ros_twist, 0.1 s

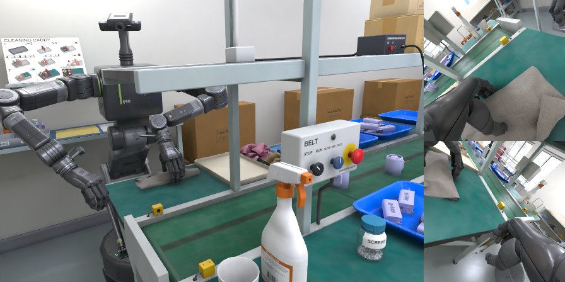R 528 -291 17, 11 11 -99, 73 66 16, 30, tips 15 24 124, 21 69 126, 4 69 125, -12 70 122, -28 72 109. L 450 -2 16, 1 0 -100, -100 0 -1, 72, tips 15 -3 124, 21 -90 126, 4 -89 125, -13 -91 121, -28 -88 109. Base. Camera 1483 -398 461, -83 48 -27, 51 86 -5

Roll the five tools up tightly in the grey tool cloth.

right_twist: {linear: {x: 0.000, y: 0.000, z: 0.000}, angular: {x: 0.00, y: 0.00, z: 0.00}}
right_gripper: {position: 0.030}
right_thumb: {thumb_x: 0.000, thumb_y: 0.000, thumb_z: 0.000}
right_index: {index_x: 0.000, index_y: 0.000, index_z: 0.000}
right_middle: {middle_x: 0.000, middle_y: 0.000, middle_z: 0.000}
right_ring: {ring_x: 0.000, ring_y: 0.000, ring_z: 0.000}
right_little: {little_x: 0.000, little_y: 0.000, little_z: 0.000}
left_twist: {linear: {x: -0.006, y: 0.001, z: -0.001}, angular: {x: 0.00, y: 0.00, z: 0.00}}
left_gripper: {position: 0.065}
left_thumb: {thumb_x: 0.000, thumb_y: -0.018, thumb_z: 0.000}
left_index: {index_x: 0.000, index_y: -0.011, index_z: 0.000}
left_middle: {middle_x: 0.000, middle_y: 0.013, middle_z: 0.000}
left_ring: {ring_x: 0.000, ring_y: 0.013, ring_z: 0.000}
left_little: {little_x: 0.000, little_y: 0.000, little_z: 0.000}
cmd_vel: {linear: {x: 0.000, y: 0.000}, angular: {z: 0.00}}
